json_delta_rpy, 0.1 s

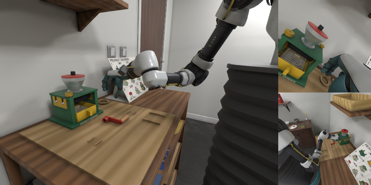R 363 -494 132, 13 -38 -92, 38 -83 40, 49, tips 15 13 125, 23 77 126, 6 78 126, -10 40 66, -21 39 59. Base. Camera 572 45 303, -53 -79 -29, -83 55 2

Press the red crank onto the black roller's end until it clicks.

{"arm": {"position": {"x": 5.0, "y": 10.2, "z": -5.4}, "rotation": {"roll": 3.5, "pitch": 1.3, "yaw": 0.1}, "grip": 0.37, "thumb": {"thumb_x": 0.0, "thumb_y": 2.0, "thumb_z": 0.0}, "index": {"index_x": 0.0, "index_y": -2.6, "index_z": 0.1}}}
